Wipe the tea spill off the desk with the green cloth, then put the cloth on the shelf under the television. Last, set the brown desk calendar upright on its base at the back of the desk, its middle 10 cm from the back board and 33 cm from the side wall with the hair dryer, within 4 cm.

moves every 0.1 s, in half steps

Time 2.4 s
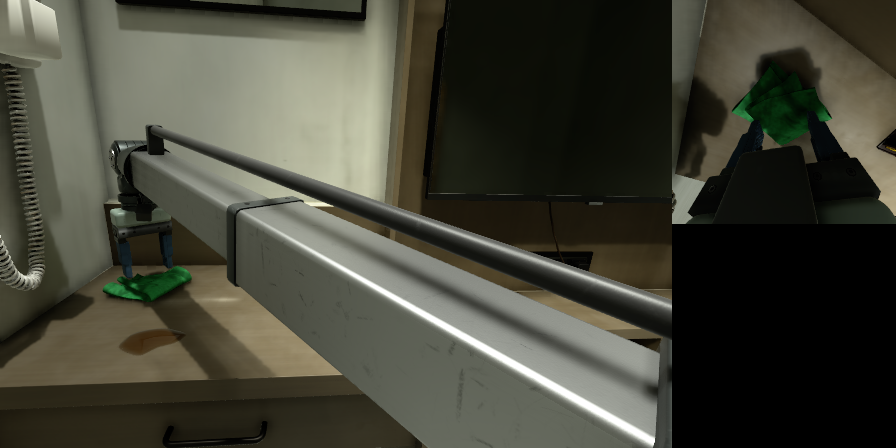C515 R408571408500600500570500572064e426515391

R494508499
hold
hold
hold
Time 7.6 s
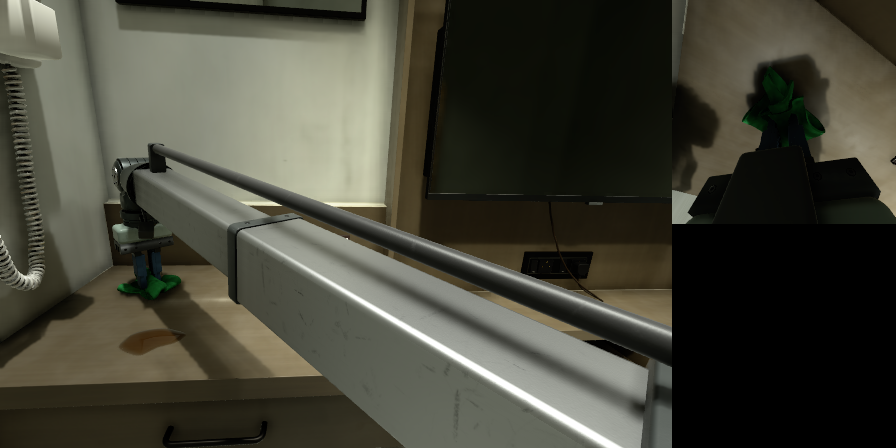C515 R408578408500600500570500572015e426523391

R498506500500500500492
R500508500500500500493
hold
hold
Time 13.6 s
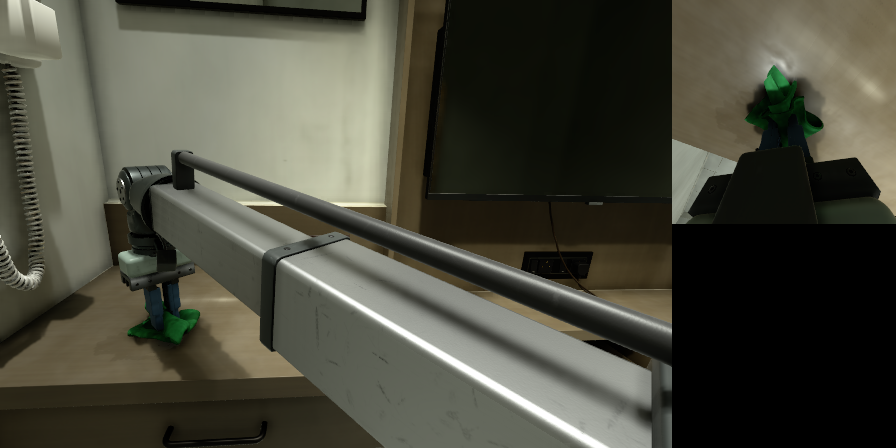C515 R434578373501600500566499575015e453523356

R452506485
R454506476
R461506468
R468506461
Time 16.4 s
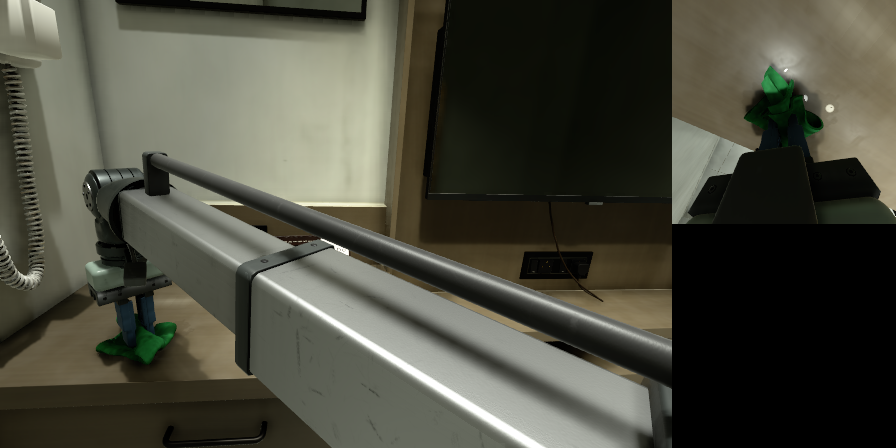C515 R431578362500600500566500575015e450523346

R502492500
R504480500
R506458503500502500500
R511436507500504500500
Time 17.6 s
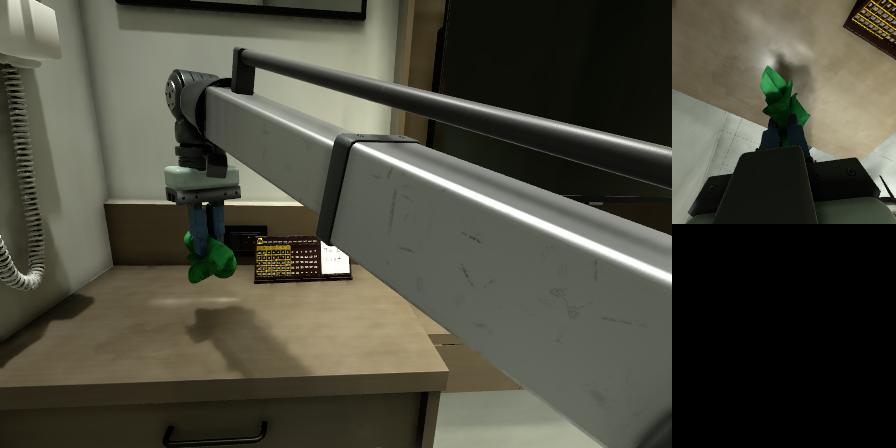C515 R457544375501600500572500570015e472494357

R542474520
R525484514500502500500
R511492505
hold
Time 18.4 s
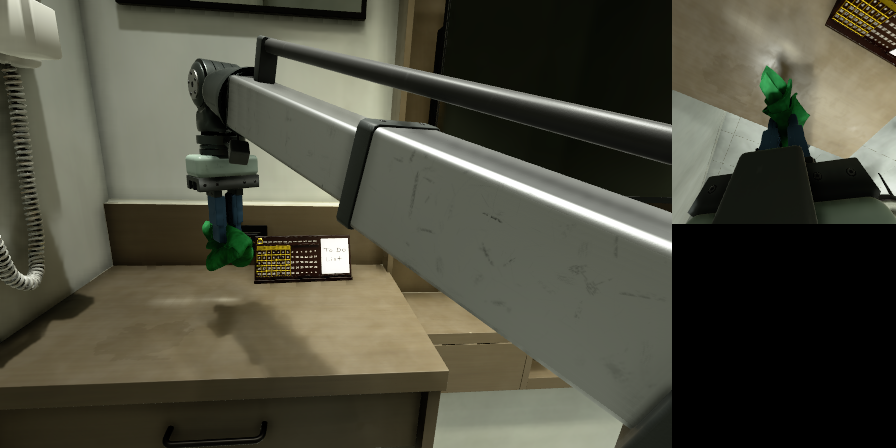C515 R462541377501600500572500569015e477490360

hold
hold
hold
R511500505502504500500
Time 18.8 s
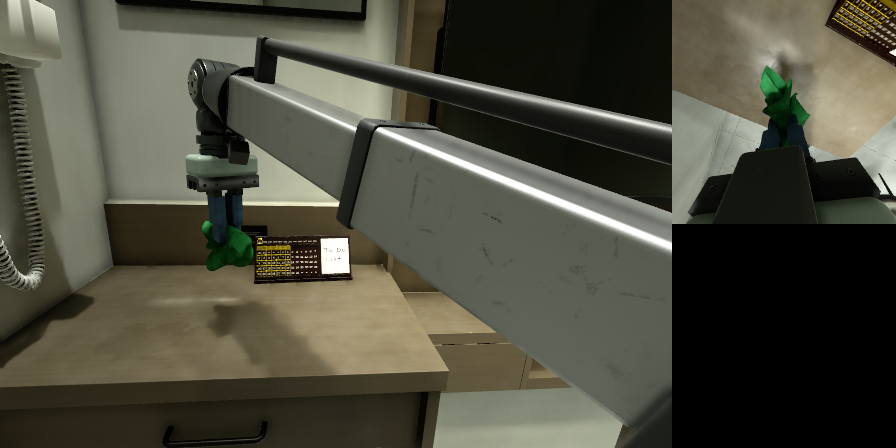C515 R462541378501600500572500569015e477490360

R525500512504506502500
R548500521506510503500
R569500531506514503500
R584498540508518503500
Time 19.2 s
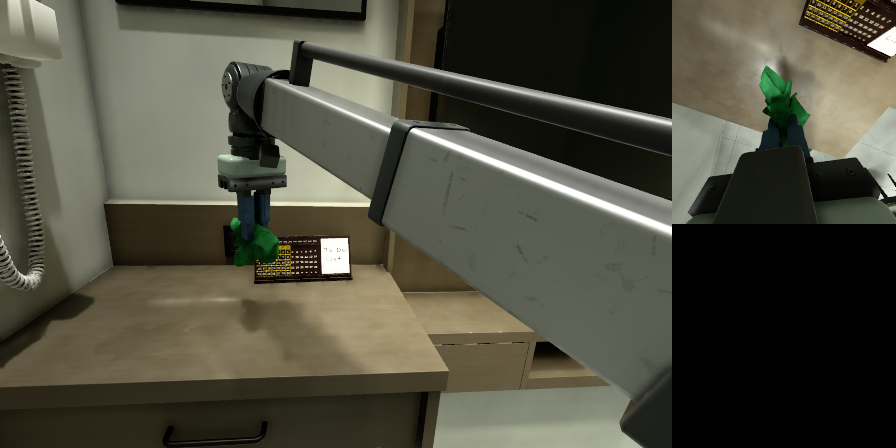C515 R474541383498600504578499563015e488490361

R593498543510520503500
R597500545513520505500
R597500543513520505500
R597498545511520505500
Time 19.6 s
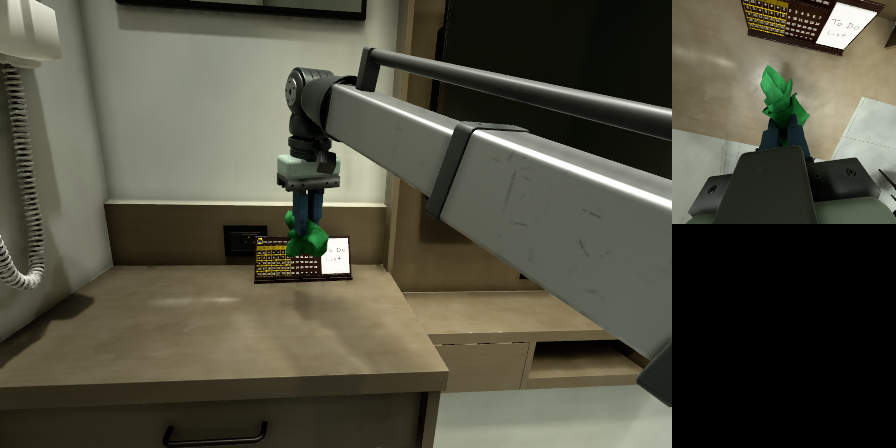C515 R495541393496599513586497550015e508491365

R595498543511520505500
R597502545512520503500
R597504543512520503500
R597508543511522505500
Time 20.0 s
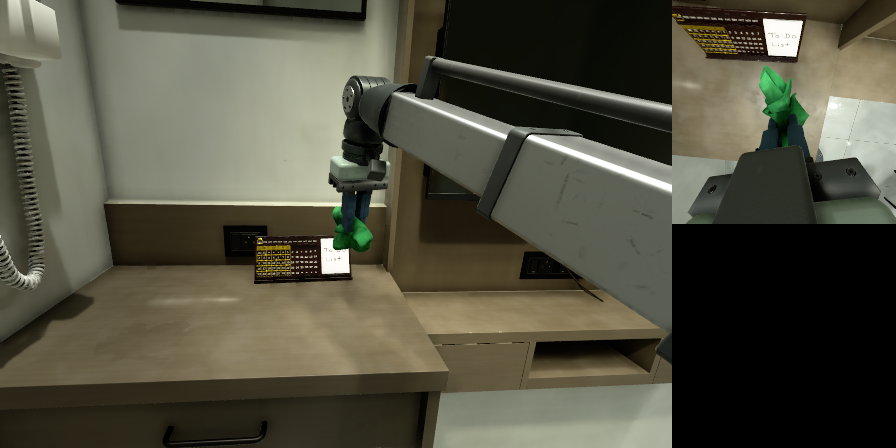C515 R516541402495598521593497537015e527492368

R597514543511522505500
R594520541510518503500
R592524539510514503500
R596530541508514503500
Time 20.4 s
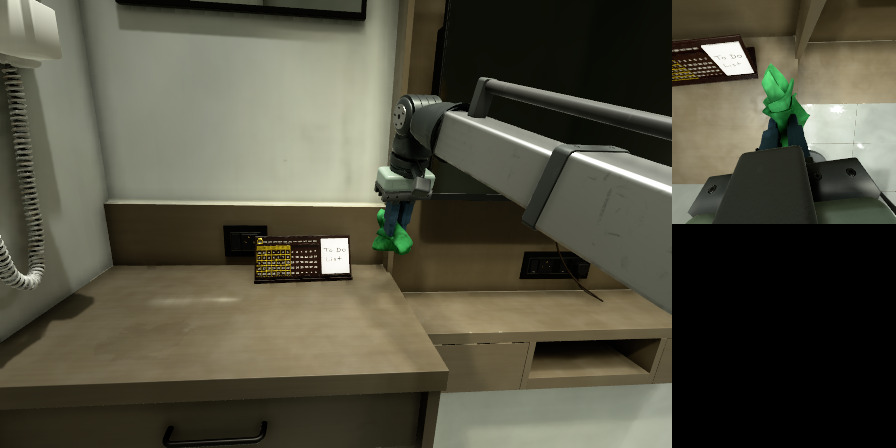C515 R537546411495596529597498525014e546497371

R590534538504512502500
R590540536504510502500
R586544534506508501500
R586546534506508501500
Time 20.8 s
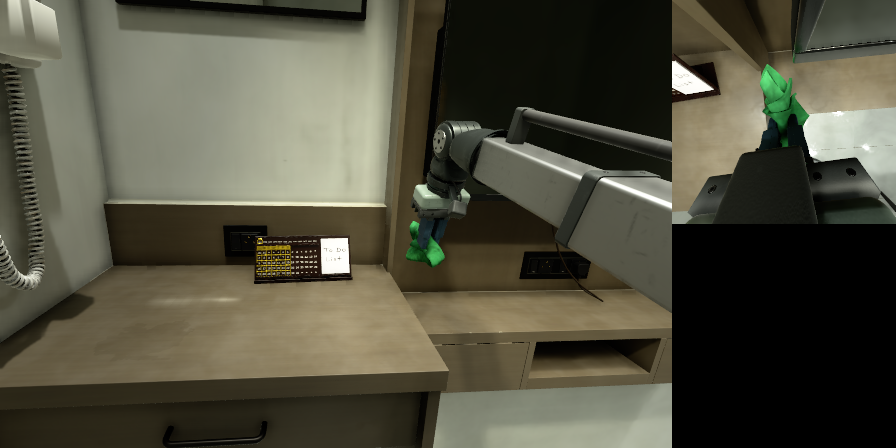C515 R556555419495594533598499519014e563505376

R586550534504510502500
R586552534504510502500
R584552534504508502500
R578560535504508502500
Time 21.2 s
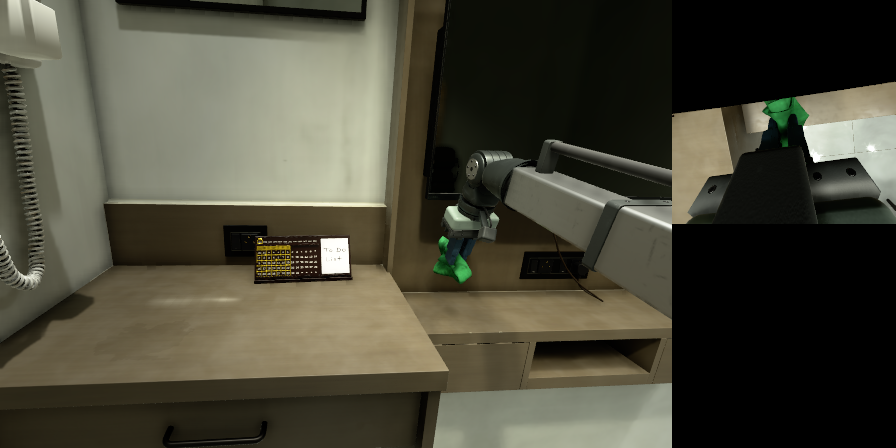C515 R575567427495593536599500513014e579516381

R566568536504508502500
R550578535
R537586533
R525582528
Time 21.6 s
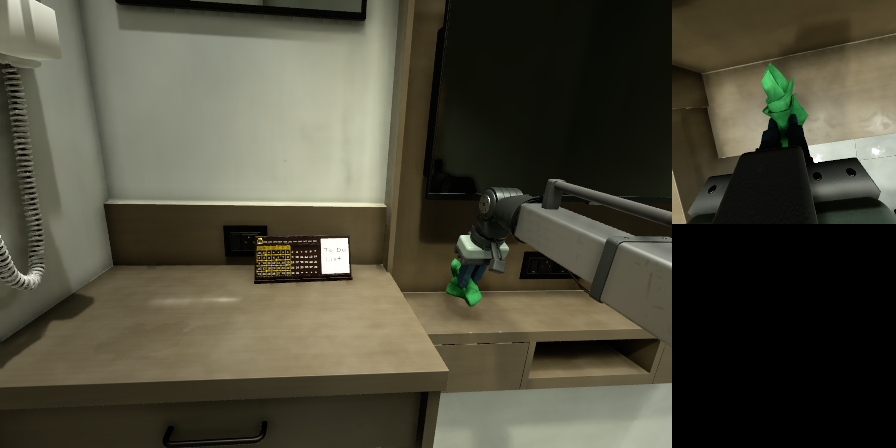C515 R585585435496593537599500510014e589531388

R516566521
R508556515
R503546510
R501536508
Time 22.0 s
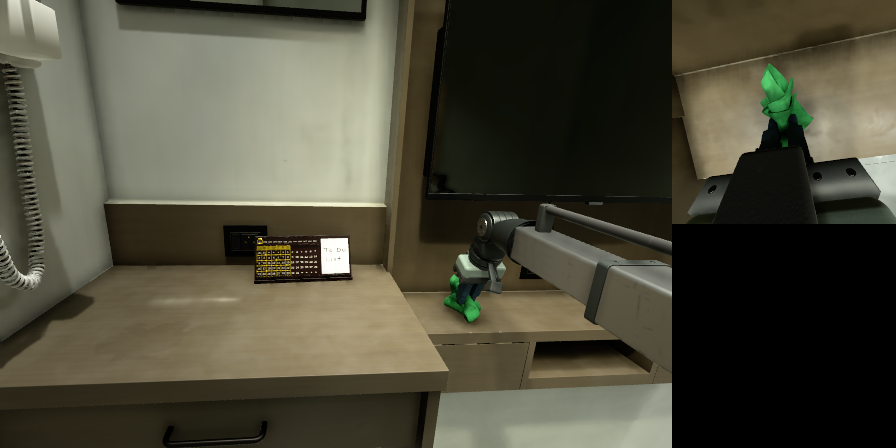C515 R587597438496593537599500510014e591542391

R501528506
R498516504
hold
R500500500
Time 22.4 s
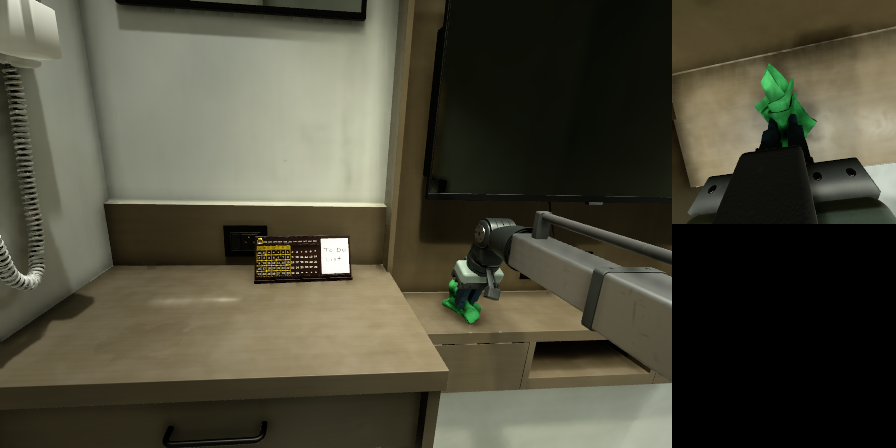C515 R587599438496593537599500510014e591546392

hold
R500500500500500500540
R500500500500500500540
R500502500500502500540
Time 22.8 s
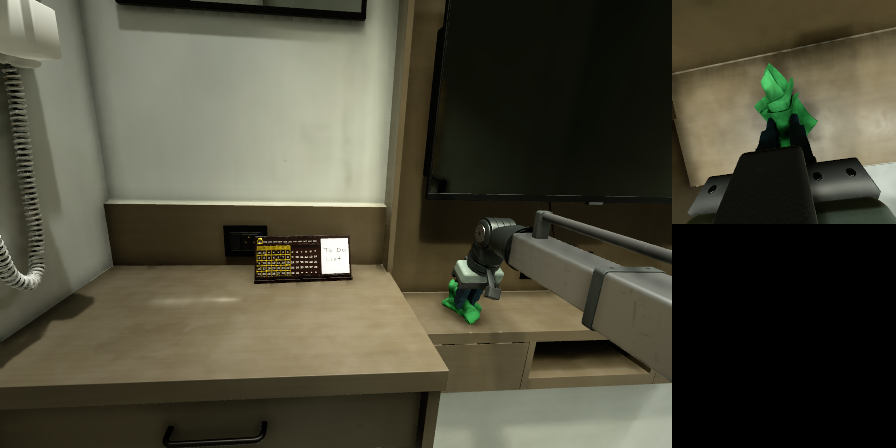C515 R587599438496593537599500511024e591545392

R500502500500502500540
R500500500500500500532
hold
hold
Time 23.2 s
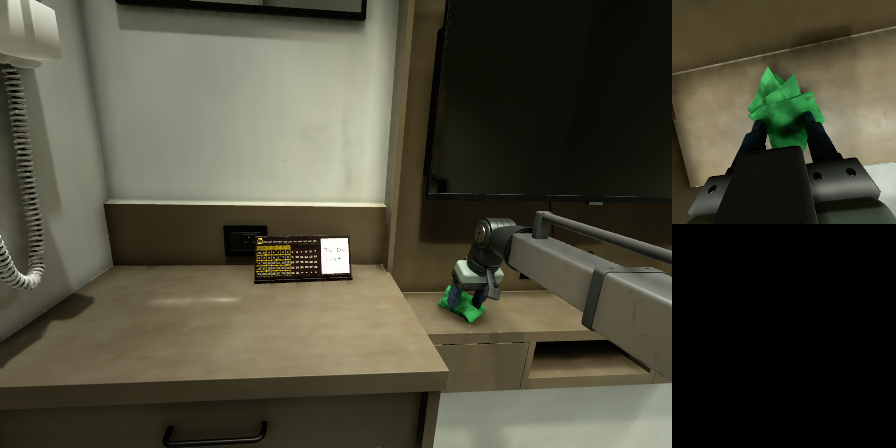C515 R587599438496593537599500510059e591546392

hold
R500498500
R500488496
R501474490
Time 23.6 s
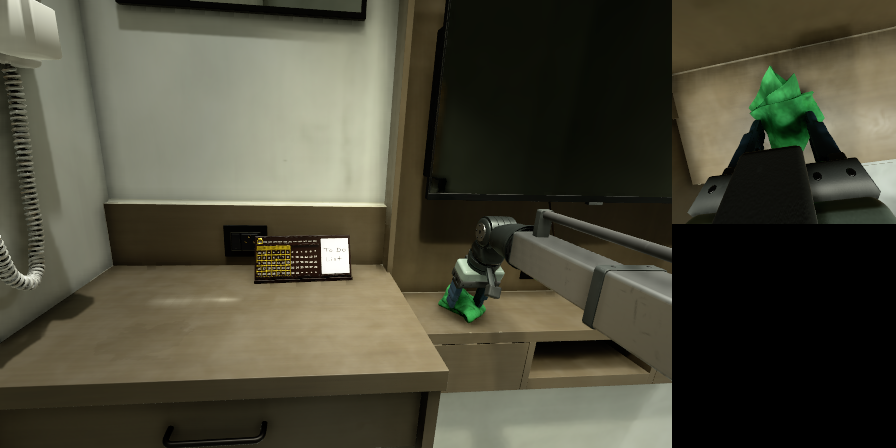C515 R587598438496593537599500510060e591545392

R500454480
R497434470500498500500
R486426463498490498500
R476420458495480494500
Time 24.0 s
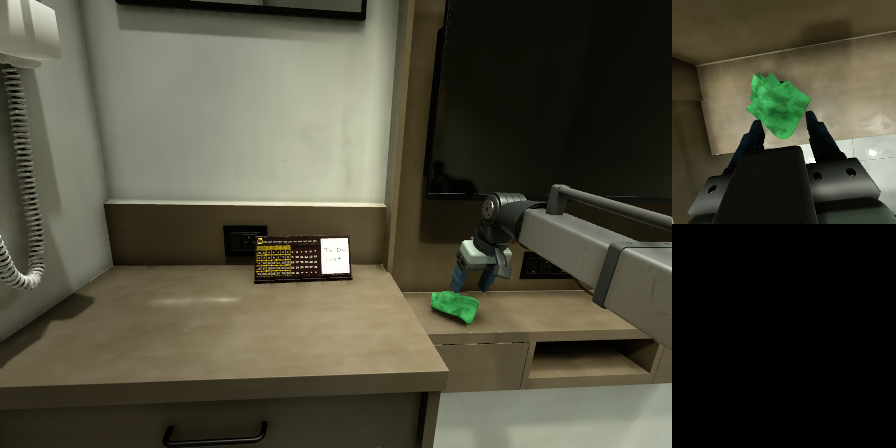C515 R585583431495593536599499515060e590533386

R464422455495470492500
R455422450495466492500
R453426450493466493500
R451426450493464493500
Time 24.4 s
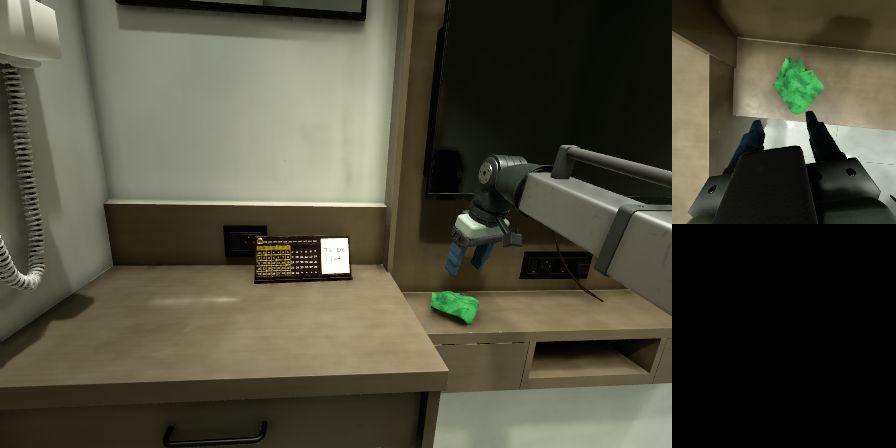C515 R575566420492595531592494540060e584517379

R448432459493464493500
R442438465493464493500
R437448476493464493500
R432456482493464493500
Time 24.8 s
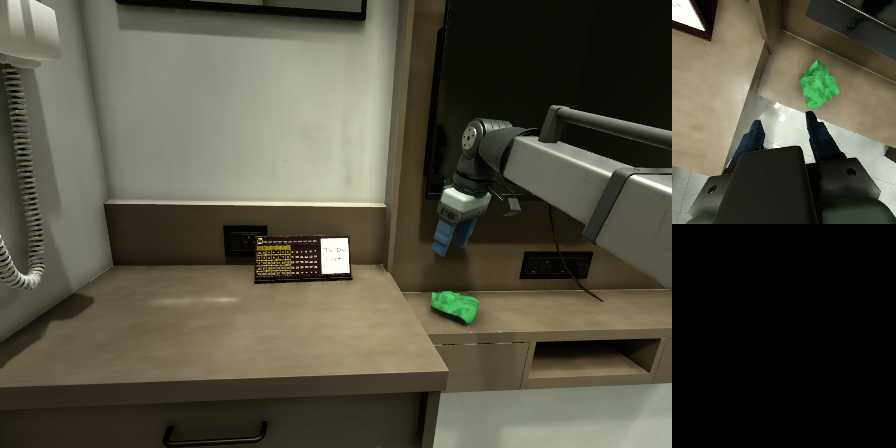C515 R562553413490597524576492564060e574504375

R427466493493464493500
R422474502495464494500
R417486512495464494500
R411494519493464493500
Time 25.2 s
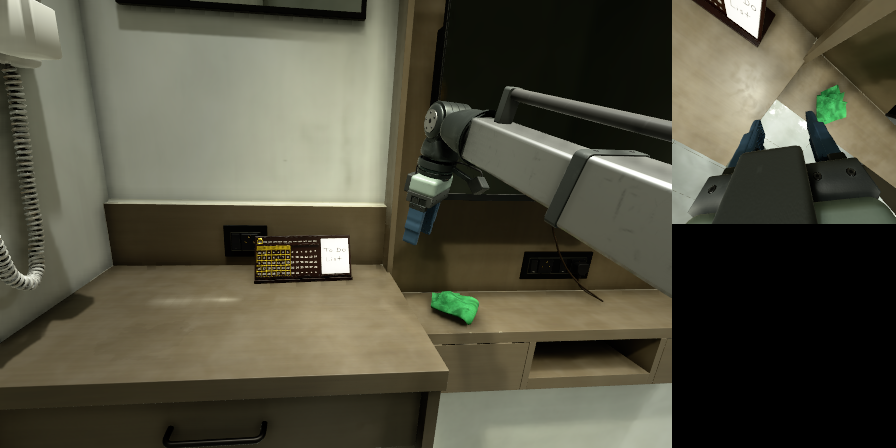C515 R545548414490598517556491583060e559498380

R406498527493464493500
R403502532493464493500
R403504532493466493500
R403504532495464492500
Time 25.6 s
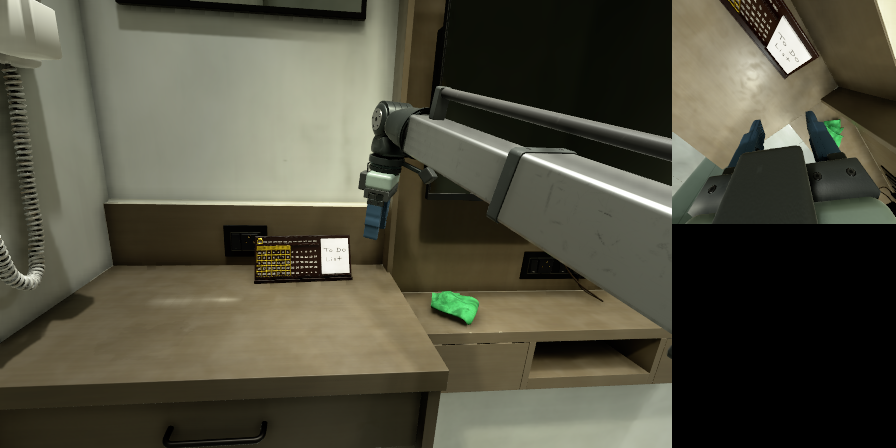C515 R523548421493599510531493595060e539497391

R405502533495464492500
R405502533493466493500
R403504532493466493500
R405504531495464494500
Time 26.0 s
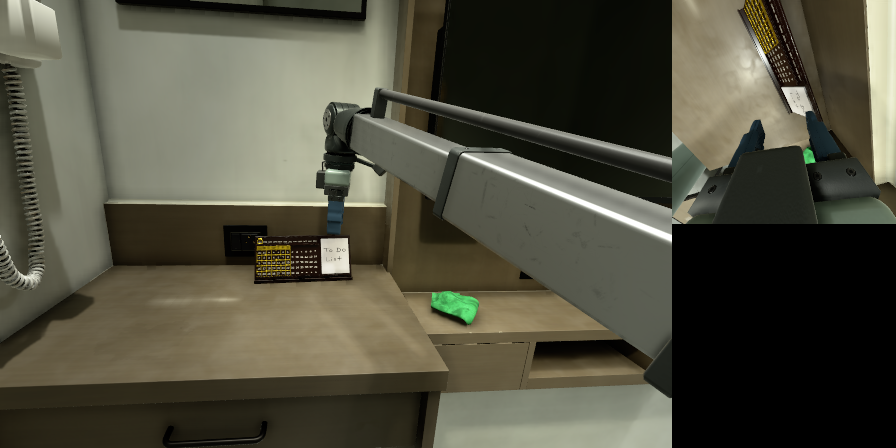C515 R502549428497600504504497600060e517497402

R413504531495466494500
R424504525495472494500
R444502520496480496500
R467500511498488498500
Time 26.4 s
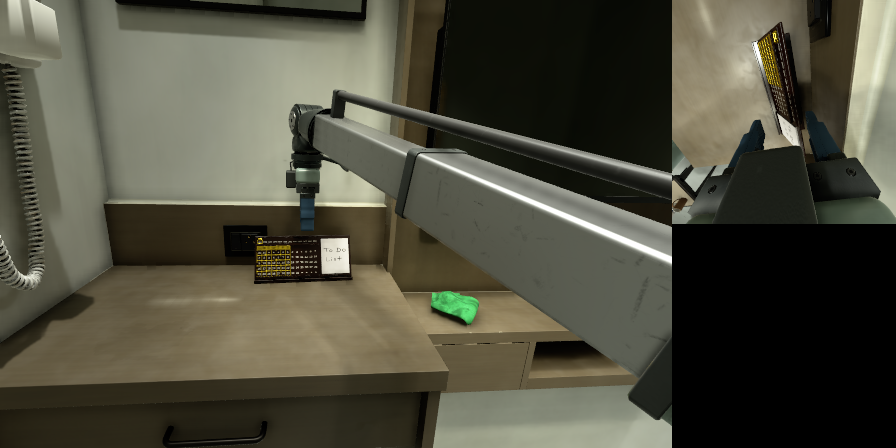C515 R487550433500600500485500599060e500497411

R484500506
R496500500500498500500
hold
hold
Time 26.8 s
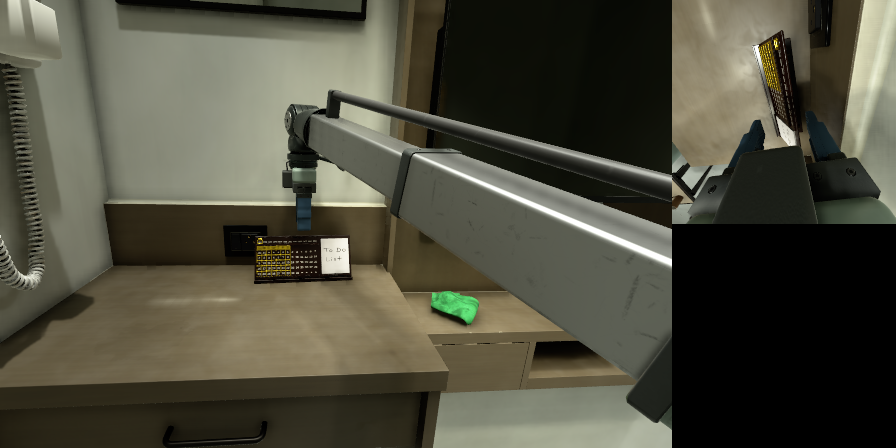C515 R486550433500600500483500599060e498497412

R500508500
R500520500
R500534500
R502546500
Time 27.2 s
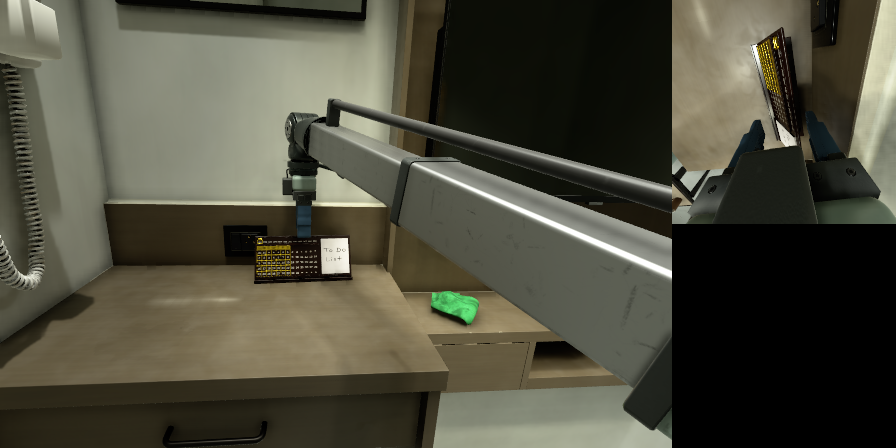C515 R486555433500600500483500599060e498501412

R502554500
R502552500
R500544502
R500538502
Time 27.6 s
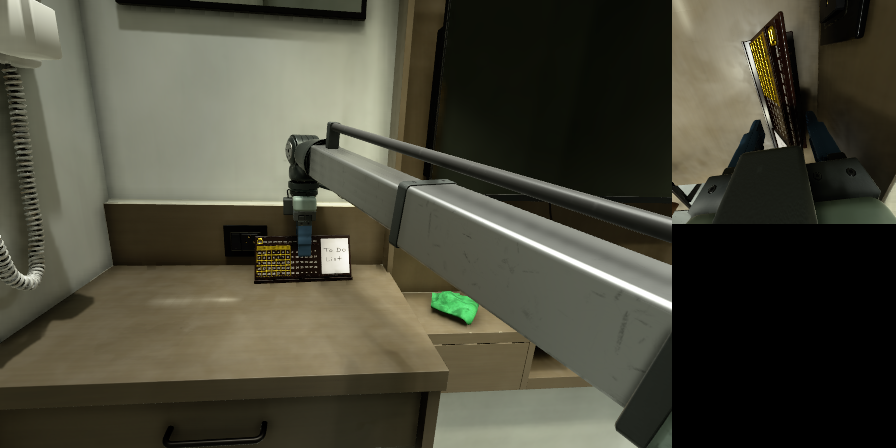C515 R486566433500600500483500599060e498511412

R500528500
R500520500
R500512500
hold
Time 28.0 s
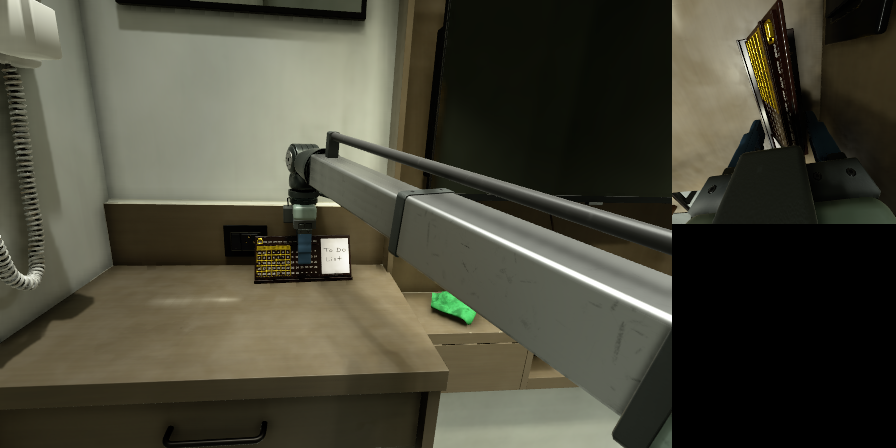C515 R486570433500600500483500599060e498515412

hold
R500500500500498500497
hold
hold
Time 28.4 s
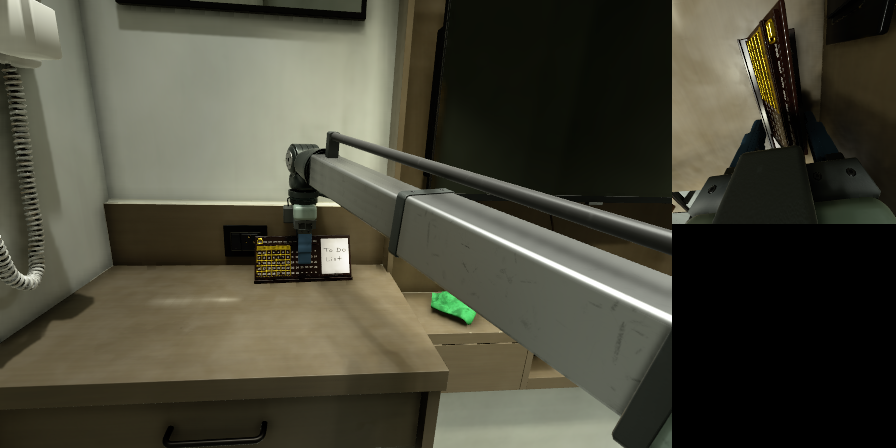C515 R486570433500600500482500598057e498515412

R500500500500500500497
hold
R500500500500500500497
hold
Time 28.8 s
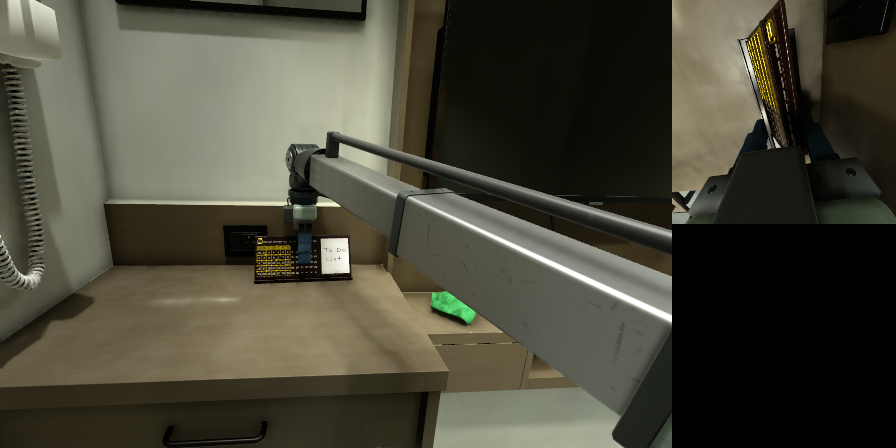C515 R486570433500600500482500598051e498515412

R500500500500500500497
hold
R500500500500500500497
hold
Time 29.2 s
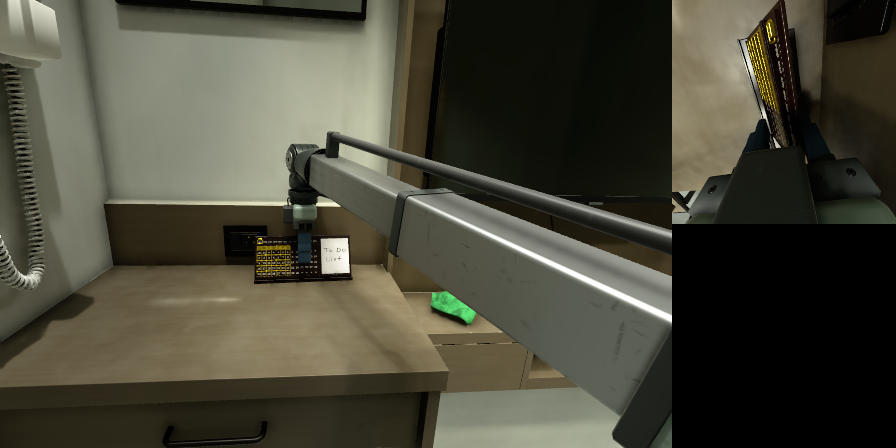C515 R486570433500600500482500598045e498515412

R500500500500500500497
hold
R500500500500500500497
hold
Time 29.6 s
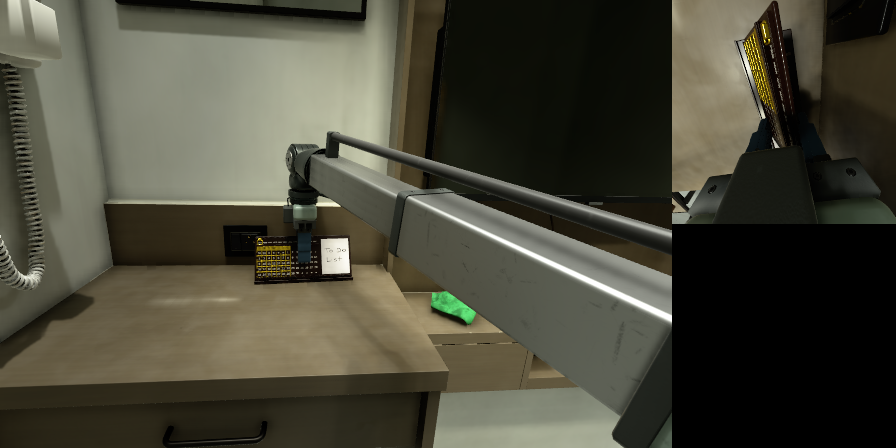C515 R486570433500600500482500598039e498515412

R500500500500500500497
hold
R500500500500500500497
hold
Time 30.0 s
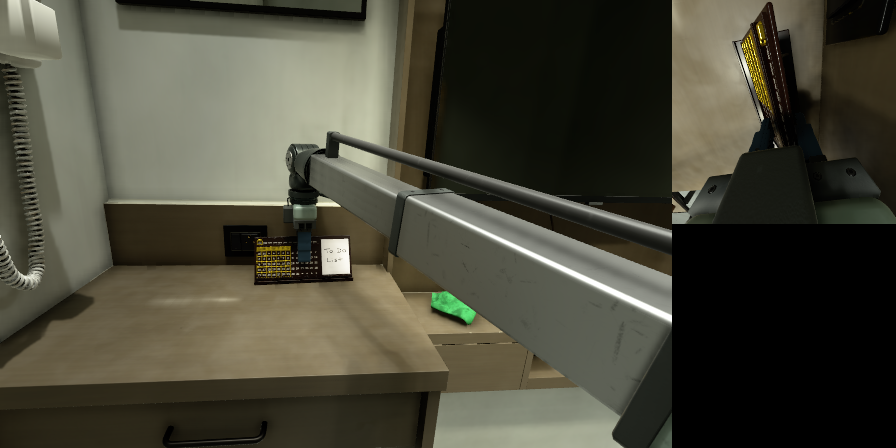C515 R486570433500600500482500598033e498515412

R500500500500500500497
hold
R500500500500500500497
hold
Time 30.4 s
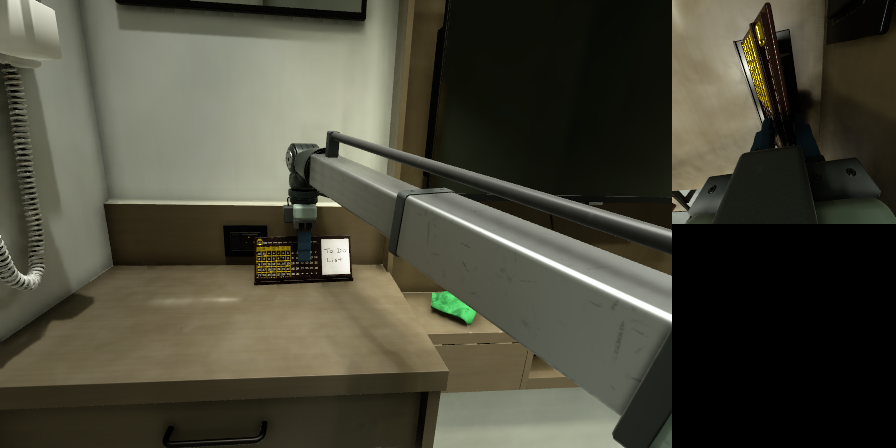C515 R487570433500600499482501598031e498515412

R500502500502502500497
hold
hold
hold
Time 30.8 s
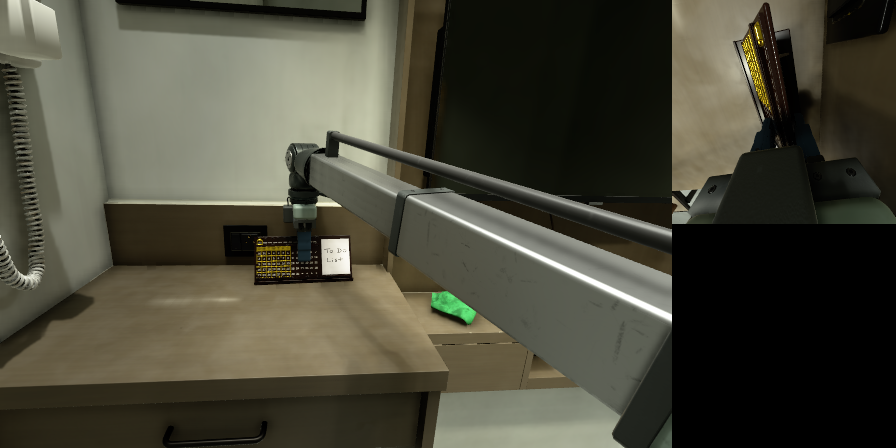C515 R487569433500600500483501598030e498515412

R500502500500500502500
R500500498498500500500
R502498496494500501497
R501498492492500499497
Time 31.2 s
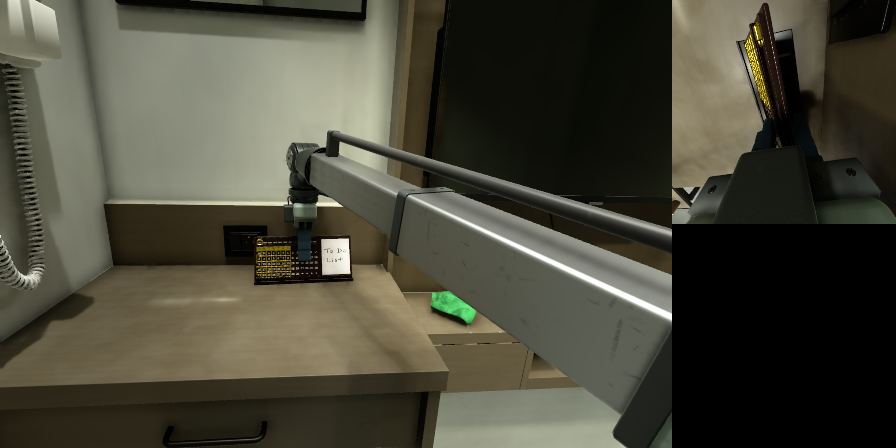C515 R487569432500600496482504598028e498515413

R503496490490500497500
R501494490488500497500
R503494490488500499497
R501498494492500499497
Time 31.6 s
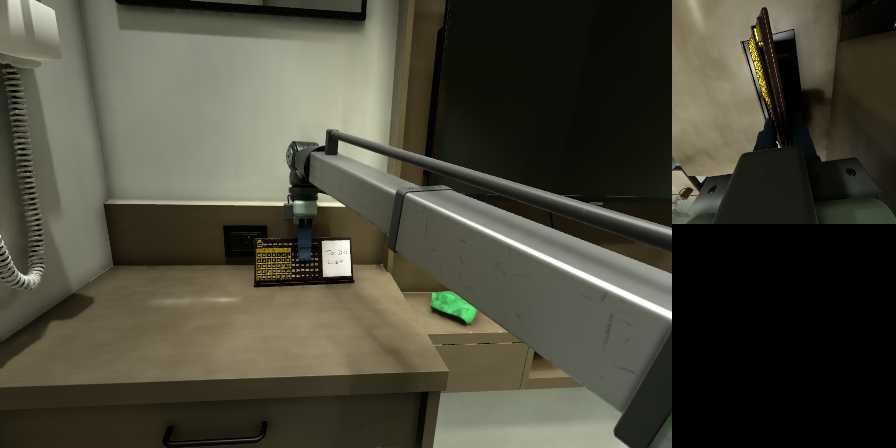C515 R487568430502599488482513598023e498514415

hold
R500500500500500500497
hold
R500500500500500500497
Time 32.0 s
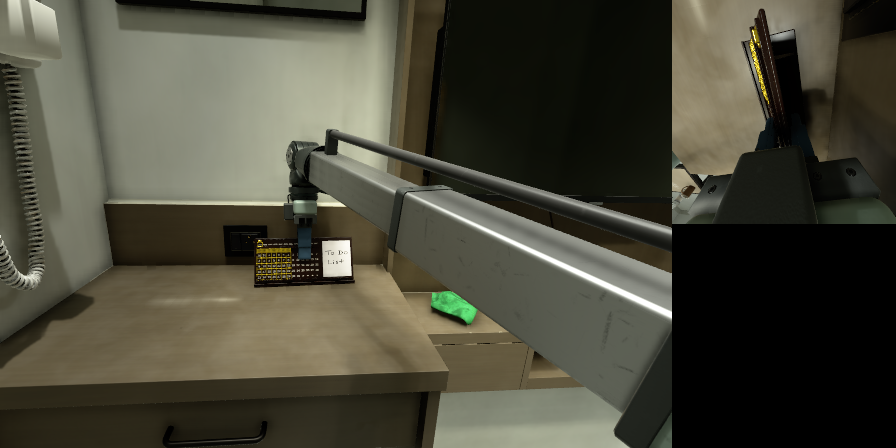C515 R487568430502599487482514597021e498514416

hold
R500500500500500500492
hold
hold
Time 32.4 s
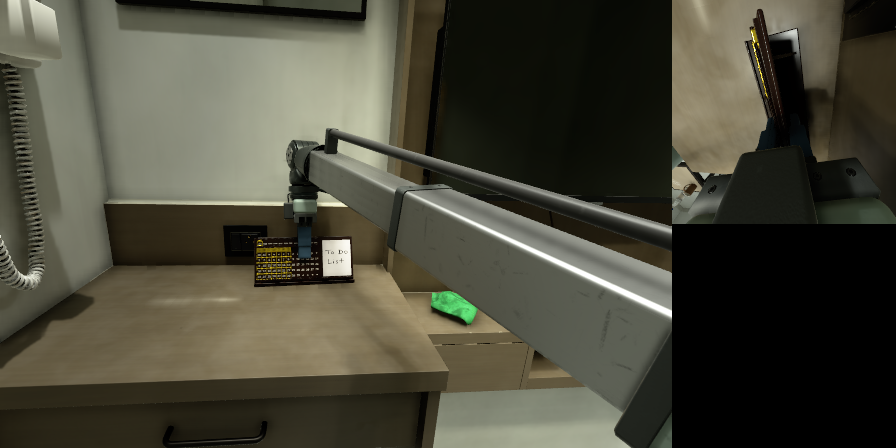C515 R487568430502599486482515597019e498514416

R500502498500500500500
R500500496498500498492
R501498492496500498500
R501498486494500499500
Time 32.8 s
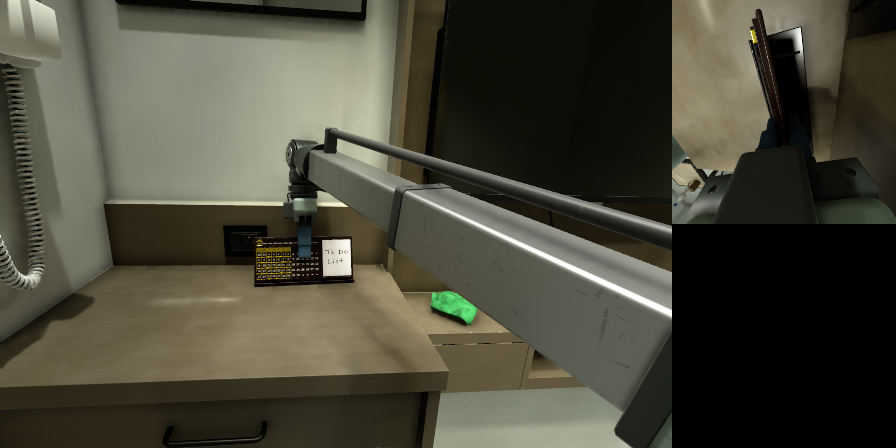C515 R487567428503598482482518597017e497514417

R502494484492500499500
R500492484490500499492
R501488486492500499500
R499484490496500498500
